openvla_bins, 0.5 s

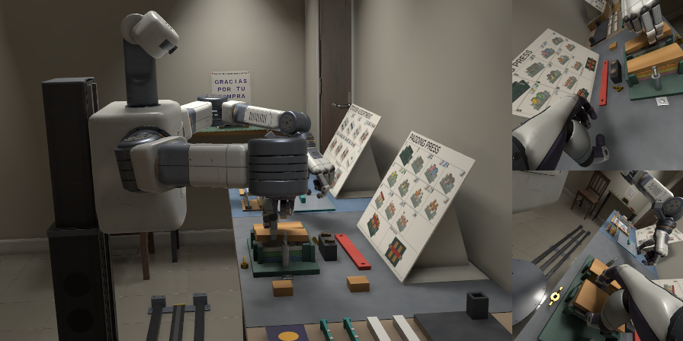R 37 144 1472, 0 98 22, -7 -22 97, 45, tips 14 16 124, 23 76 126, 7 76 126, -10 43 56, -22 42 50. L 161 76 1735, 2 98 20, -56 -15 81, 17, tips 17 -24 106, 17 -70 108, 6 -43 75, -10 -41 66, -21 -39 60. Base. Camera 1328, -3 -98 -21

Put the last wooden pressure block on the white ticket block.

129 136 130 128 130 120 79 129 128 128 129 128 127 128 128 128 128 128 128 128 128 128 128 128 128 128 128 128 45 128 128 128 128 128 128 128 128 128 128 128 128 128 128 128 128 128 128
